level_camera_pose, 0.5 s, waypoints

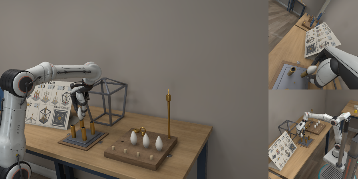R -341 568 1381, 0 100 0, -66 0 75, 19, tips 21 38 176, 22 95 178, 9 63 99, -14 58 88, -31 57 79. Base. Camera 680, -2 31 95, 100 6 0
R415642595500600500434500575019t500500500i500500500m500500500r500500500l500500500 B500500500

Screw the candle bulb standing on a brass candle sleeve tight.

R415642595500600500434500575000t483515499i518485498
